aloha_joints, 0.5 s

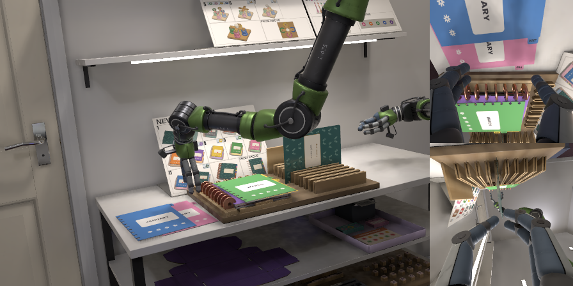R joints 29 7 76 -99 79 -13, 513 -201 945, -4 98 -21, -100 -4 1, 7, tips 0 -13 145, 12 12 147, -12 11 146. L joints 37 18 79 32 -71 131, 546 492 869, -1 -5 -100, 99 -17 0, 106, tips 0 62 146, 12 -61 147, -12 -61 147. Torso joints 697. Base. Camera -796 1016 1295, 89 -41 -21, -43 -90 -8
[0.640, 0.308, 1.374, 0.550, -1.236, 2.289, 0.84, 0.000, 0.062, 0.146, 0.012, -0.061, 0.147, -0.012, -0.061, 0.147, 0.500, 0.129, 1.324, -1.721, 1.384, -0.219, 0.06, 0.000, -0.013, 0.145, 0.012, 0.012, 0.147, -0.012, 0.011, 0.146, 0.697, 0.000, 0.000, 0.000]

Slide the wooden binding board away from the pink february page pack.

[0.632, 0.295, 1.250, 0.571, -1.111, 2.232, 1.00, 0.000, 0.072, 0.146, 0.012, -0.071, 0.147, -0.012, -0.071, 0.147, 0.500, 0.129, 1.324, -1.722, 1.384, -0.219, 0.06, 0.000, -0.012, 0.145, 0.012, 0.013, 0.147, -0.012, 0.011, 0.146, 0.697, 0.000, 0.000, 0.000]
